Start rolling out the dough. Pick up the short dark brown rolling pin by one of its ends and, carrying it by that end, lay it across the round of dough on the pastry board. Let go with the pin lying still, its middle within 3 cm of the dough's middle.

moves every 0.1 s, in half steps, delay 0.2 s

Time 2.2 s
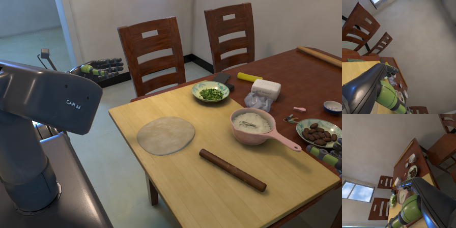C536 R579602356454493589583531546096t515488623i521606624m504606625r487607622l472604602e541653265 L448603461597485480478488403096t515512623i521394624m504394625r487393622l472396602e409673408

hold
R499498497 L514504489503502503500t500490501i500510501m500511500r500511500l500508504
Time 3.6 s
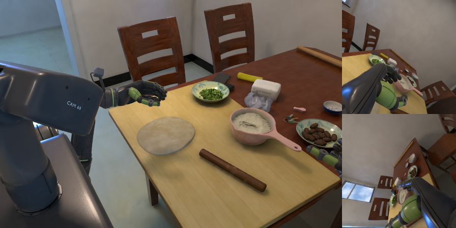C536 R579602356454493589583531546096t515488623i521606624m504606625r487607622l472604602e541654265 L490622437591525467464508407038t516476623i521425625m504422625r488419622l473417609e416680399

L590530449519510520500i500497500e543496507
L591532449519510520500
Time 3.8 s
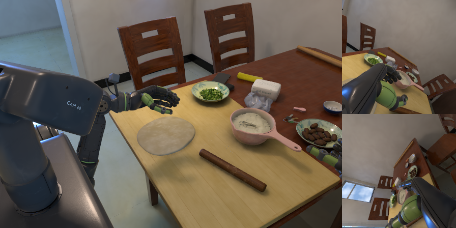C536 R579602356454493589583531546096t515488623i521606624m504606625r487607622l472604602e541654265 L500626432588534467461512409047t515483624i521421626m504420625r488419622l473417609e419679399

L591532449518508519500
L590532449518508519500
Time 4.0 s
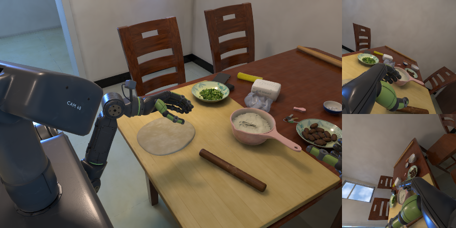C536 R579602356454493589583531546096t515488623i521606624m504606625r487607622l472604602e541653265 L510630426583543466456515412052t515486625i521420626m504420625r488419622l473417609e423679400

L589534450519508522500
L590536449519508522500
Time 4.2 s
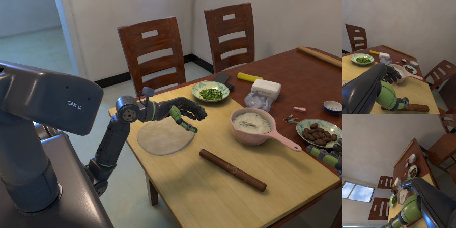C536 R579602356454492589583531546096t515488623i521606624m504606625r487607622l472604602e541654265 L522635419578554467451518415052t515487625i521420625m504420625r488419622l473417609e432678400

L590536449519508520500
L588538448519508520500e557480506
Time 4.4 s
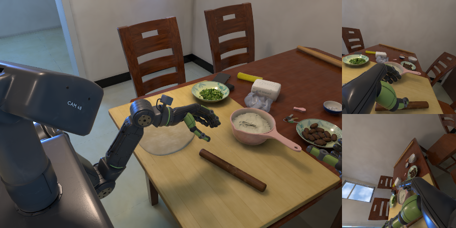C536 R579602356454492589583531546096t515488623i521606624m504606625r487607622l472604602e541654265 L530639415573561468447520417052t515487625i521420625m504420625r488419622l473417609e435677401

L585542449519508520500e552474517
L582548452518510519500e548470520
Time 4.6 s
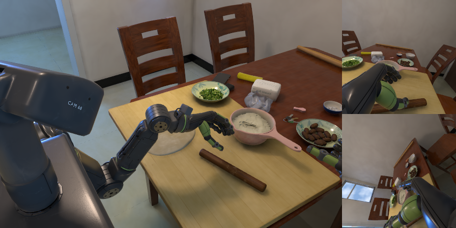C536 R579602356454492589583531546096t515488623i521606624m504606625r487607622l472604602e541654265 L540643410567568471443521420052t515487625i521420625m504420625r488419622l473417609e442676400

L576550454516508518500e544468518
L561550462513506515500e533470519
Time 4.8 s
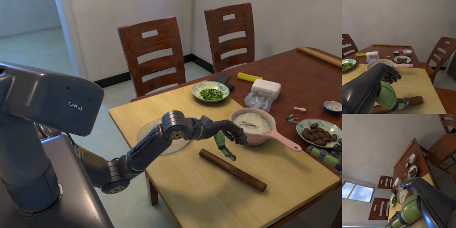C536 R579602355454492589583531546096t515488623i521606624m504606625r487607622l472604602e542654265 L551650403559577474438522425052t515487625i521420625m504420625r488419622l473417609e451671403

L544546472509504509500e522480510
L525540483505502504500
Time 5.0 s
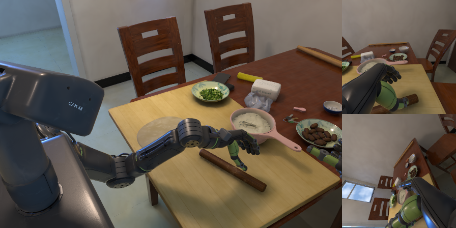C536 R579602355454492589583531546096t515488623i521606624m504606625r487607622l472604602e542654265 L557655399554581477435523427052t515487625i521420625m504420625r488419622l473417609e453669404

L514530489
L504516495
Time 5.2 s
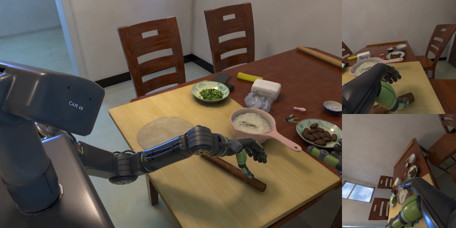C536 R579602355454492589583531546096t515488623i521606624m504606625r487607622l472604602e541653265 L562661396551583479433523429052t515487625i521420625m504420625r488419622l473417609e456667405

hold
L497498501
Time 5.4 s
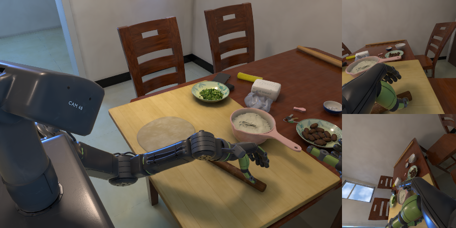C536 R579602355454492589583531546096t515488623i521606624m504606625r487607622l472604602e541654265 L562663396551583479433523429052t515487625i521420625m504420625r488419622l473417609e456667404

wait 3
L497496501
L496496500
hold
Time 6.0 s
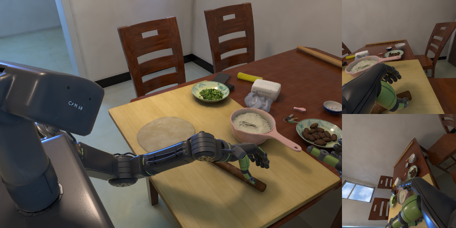C536 R579602355454492589583531546096t515488623i521606624m504606625r487607622l472604602e541653265 L562663396551583479433523429052t515487625i521420625m504420625r488419622l473417609e456668404

hold
hold
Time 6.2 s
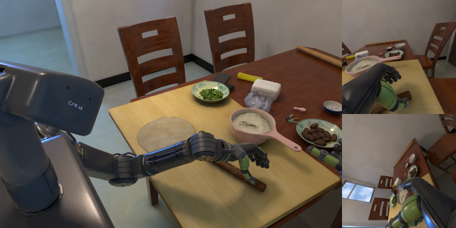C536 R579602355454492589583531546096t515488623i521606624m504606625r487607622l472604602e541653265 L562663396551583479433523429052t515487625i521420625m504420625r488419622l473417609e456668404

L497500501t500497500i500502500m500501500r500503500l500503500
L498504499t500490499i500505500m500502500
L498506499t500496500i500502500m500501500r500503500
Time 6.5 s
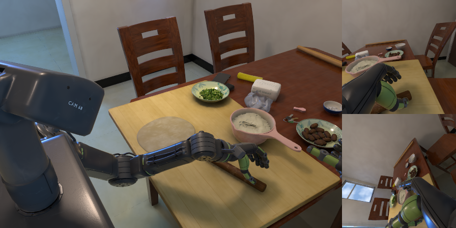C536 R579602355454492589583531546096t515488623i521606624m504606625r487607622l472604602e541653265 L562663396551583479433523429052t515487625i521420625m504420625r488419622l473417609e456668404

L499506497t500490498i500506499m500504499
L499506497t500503500i500499500m500502500
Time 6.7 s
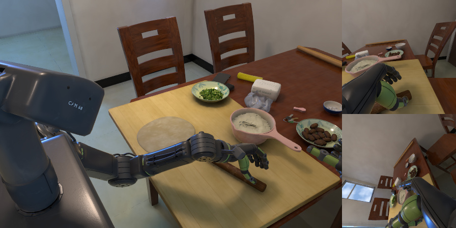C536 R579602355454492589583531546096t515488623i521606624m504606625r487607622l472604602e541653265 L562664396551583479433523429045t515482624i521423626m504421625r488421622l473419609e456668404

L497508497i500499500
L496508498
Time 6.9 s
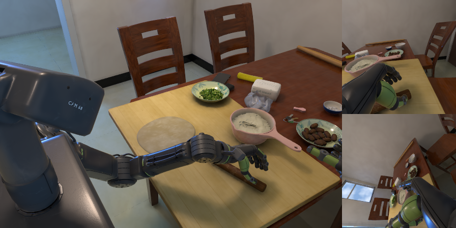C536 R579602355454492589583531546096t515488623i521606624m504606625r487607622l472604602e541653265 L562665395551583479433523429040t515478624i521425625m504422625r488422622l473420609e455668403

L498508499
L498508499
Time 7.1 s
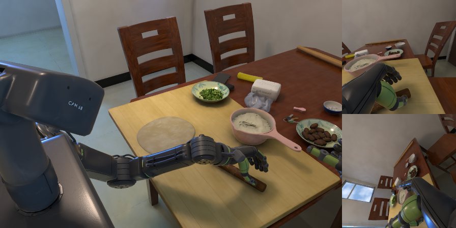C536 R579602355454492589583531546096t515488623i521606624m504606625r487607622l472604602e541653265 L562666395551583479433523429044t515482624i521423625m504423625r488422622l473420609e455669403

L499508497
L499508497
